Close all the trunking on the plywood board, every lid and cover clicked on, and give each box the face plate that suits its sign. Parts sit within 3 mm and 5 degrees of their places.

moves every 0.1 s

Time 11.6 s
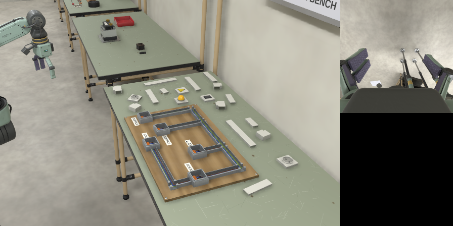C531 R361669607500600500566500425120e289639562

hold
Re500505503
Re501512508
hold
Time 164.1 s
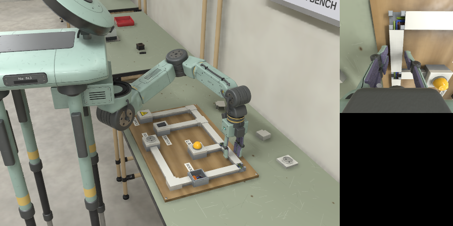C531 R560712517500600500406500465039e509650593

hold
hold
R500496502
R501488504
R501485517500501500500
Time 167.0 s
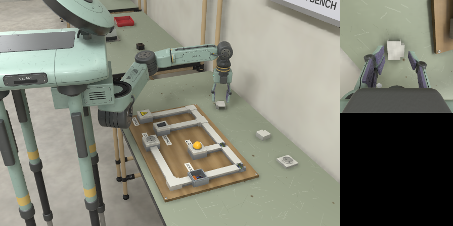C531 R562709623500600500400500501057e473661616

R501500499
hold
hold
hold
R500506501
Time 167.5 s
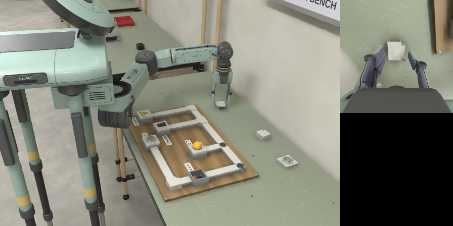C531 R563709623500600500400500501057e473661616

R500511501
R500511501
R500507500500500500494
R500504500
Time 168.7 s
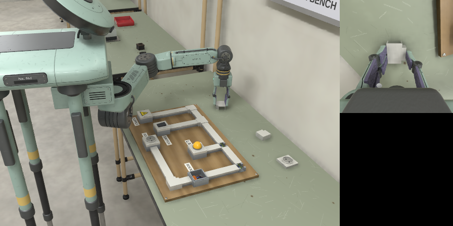C531 R563714623500600499400500501044e473663617

R499481490e499486498
R497476472500497500500
R495476454500494500500
R494484441500493500500e497490499
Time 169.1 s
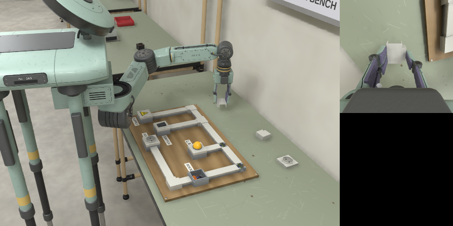C531 R562704612501600501400501496043e472658616

R493494437499493500500e501491498
R493500435499493500500e505493497
R494501435499492501500e510495496
R494500436499492501500e515493494
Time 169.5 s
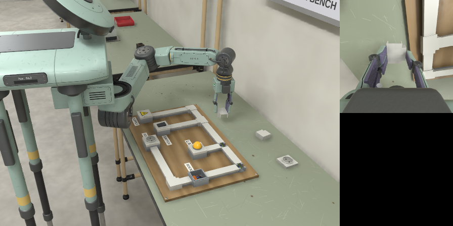C531 R558703584501600501401501485043e474654615

R494500435499493500500e518492492
R494500436499493500500e521491490
R494500436499493500500e525490487
R493500435499493500500e529490484
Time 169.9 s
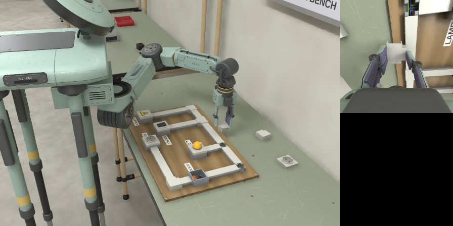C531 R555703555501600501403501474043e483650610

R494501439499493500500e530491482
R495501453499494500500e524492484
R497501468499496500500e517495488
R499503486e508500495
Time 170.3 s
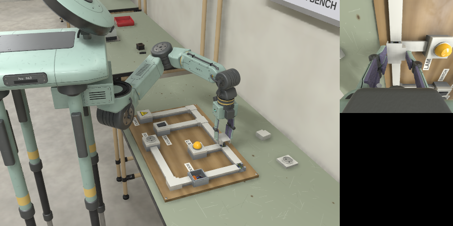C531 R553703534501600501406501466043e494646603

R500506496e503503499
R500505500
R500502500
hold
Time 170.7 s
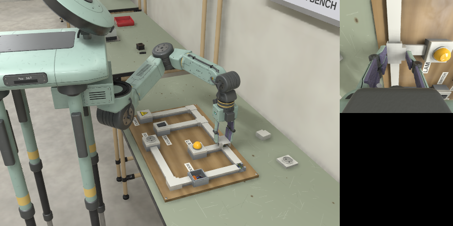C531 R553705533501600500406500466043e495647603

hold
R500502501500500501500
R501504501
R501505500
R500506500
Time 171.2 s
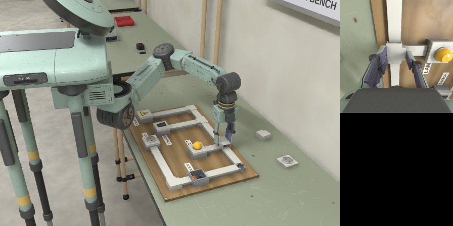C531 R553706534500600500406500466043e495648603

R499510500
R500514500500500500510
R500509500500500500509
hold
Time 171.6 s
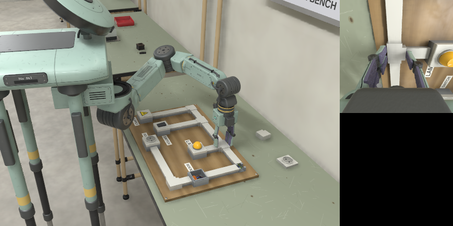C531 R553710534500600500406500466049e496650603

hold
hold
R502496501
R502492501500500500474
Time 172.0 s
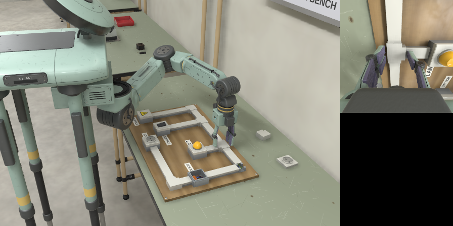C531 R553710534500600500406500466053e495650603

R501494500
hold
hold
hold
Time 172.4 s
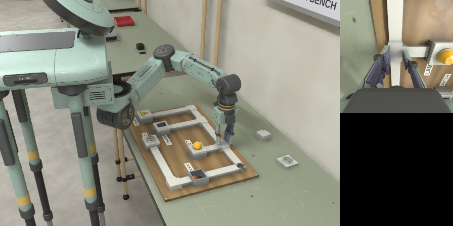C531 R553708534500600500406500466026e496649603

hold
R500501500
R500506501
R500511500e501502500
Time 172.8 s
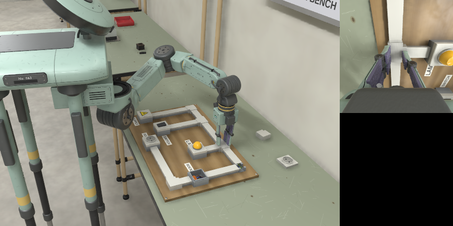C531 R553709534500600500406500466027e496650603

R500513500e501502500
R500517500
R500517500
hold
hold
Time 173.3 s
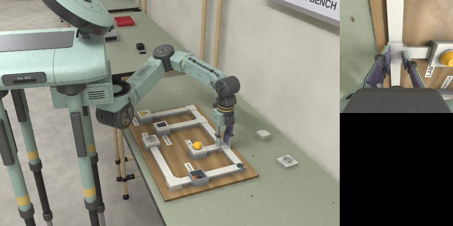C531 R553710534501600500406501466027e495649603

R501507500500500501505
R502497501
R510484504500499501500
R520474510500497500525e503489494
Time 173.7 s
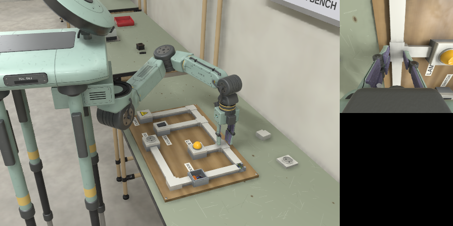C531 R554709534500600500406500466032e496649603

R535480517500496499500e508492492
R547493523500495500500e515501490
R552500526500495500500e521506487
R552501526500495499500e522506485
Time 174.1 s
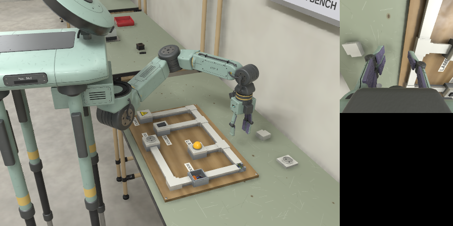C531 R573702544499600500409499459057e502648598

R552500526500495499500e523506483
R552502526500495499500e525507480
R547508523501495499500e525509479
R540513520501495499500e523512480
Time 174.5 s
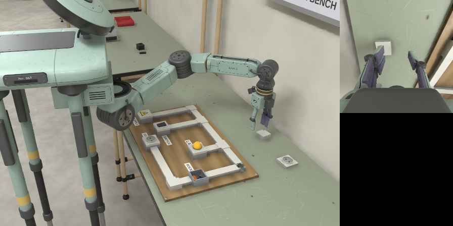C531 R595703554499600499412499452057e513651589

R525516512e513511489
R509516504
R501510500
hold
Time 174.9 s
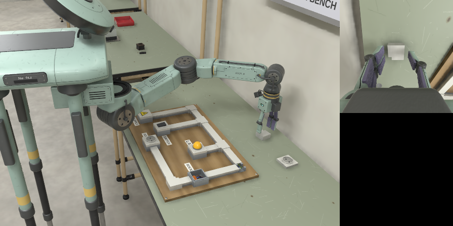C531 R602709558499600500414499450057e517655586

hold
R500500500
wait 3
R500500501
hold
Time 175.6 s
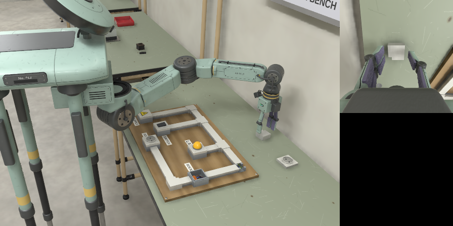C531 R602709558500600500413500450057e516655587

hold
hold
R499506499
R499512499
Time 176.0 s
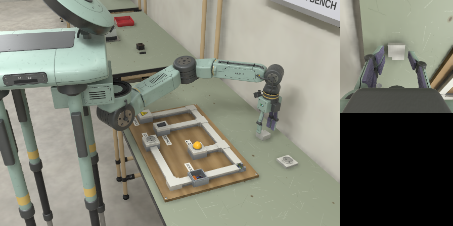C531 R602710558500600500413500450057e516656587

R500511500
R500507500500500500495
R500504500
R500502500500500500478
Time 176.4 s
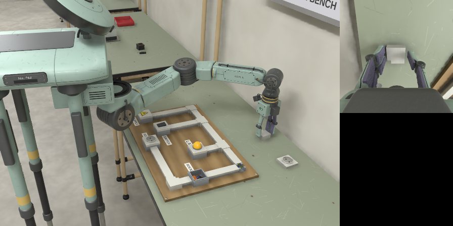C531 R602714558500600500413500450051e516658587

hold
hold
hold
hold
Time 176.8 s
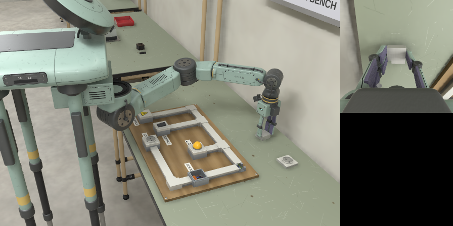C531 R602714558500600500413500450044e516658587

hold
R500499500
R499491498500498500500
R496482494500495500500
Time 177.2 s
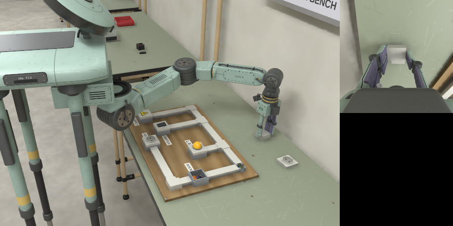C531 R601712557500600500414500449043e516657587

R487477481500486500500e494482500
R479476467500476500500e492478500
R473484458500470500500e493481500
R470493454500467501500e495485499
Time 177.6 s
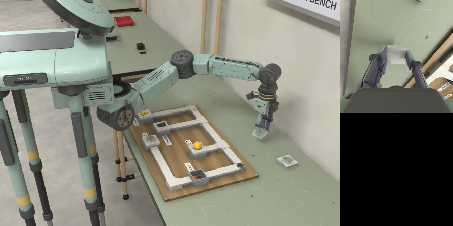C531 R593703544501600500435501424043e513649588

R470498453500467501500e498487496
R469500450499466501500
R469500451499465500500e505499494
R470500451499465500500e507501492
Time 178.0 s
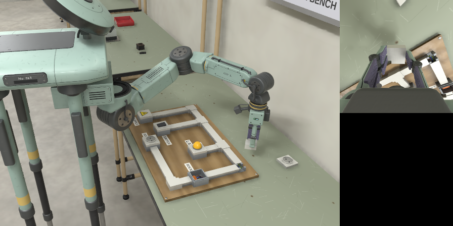C531 R579703524501600501480501402043e513645585

R470501452499465501500e511505489
R471501455499468501500e511502487
R477501464500475500500
R485501476500483500500
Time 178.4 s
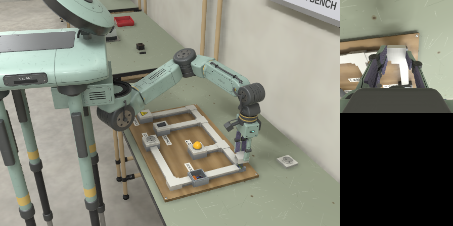C531 R567703505500600501526501404043e517644580

R493504488499491501500
R499506497
hold
R500501501
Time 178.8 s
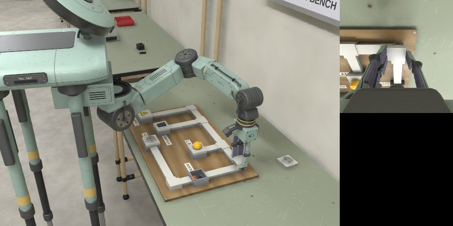C531 R565705502499600500534500406043e518645579

hold
hold
R501503500500499499500
R501505500
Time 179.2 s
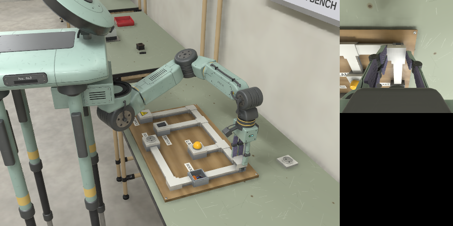C531 R565705502500600500534500406043e518645579

R501506500
R500507500
R500509500
R500511500500500500510
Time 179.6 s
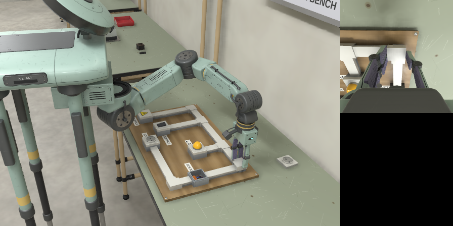C531 R566708502500600500535500406043e519646579

R500507500500500500509
hold
hold
hold
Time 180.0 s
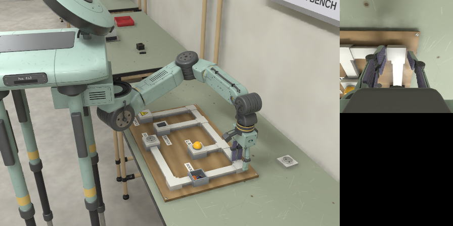C531 R566710502500600500535500406053e519647580

R500496499
R500492498500500500474
hold
hold
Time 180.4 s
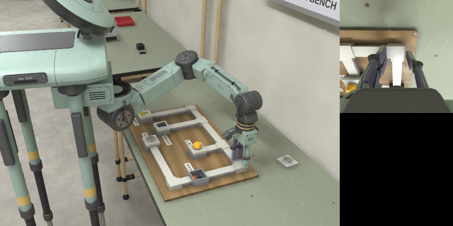C531 R566708501500600500535500406042e519647579

hold
hold
hold
hold
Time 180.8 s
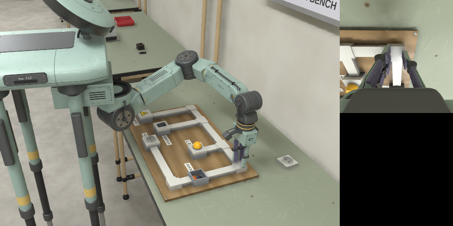C531 R566708502500600500535500406027e519647579

R500506500
R500512500e501502500
R500514500
R500516500
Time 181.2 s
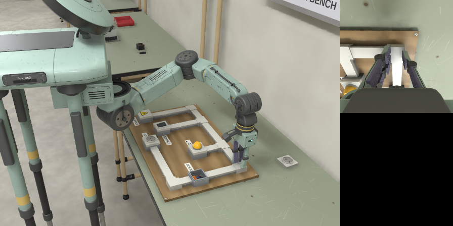C531 R566710502501600500535500406027e519647579

R501517500
hold
hold
R501508500500500500505
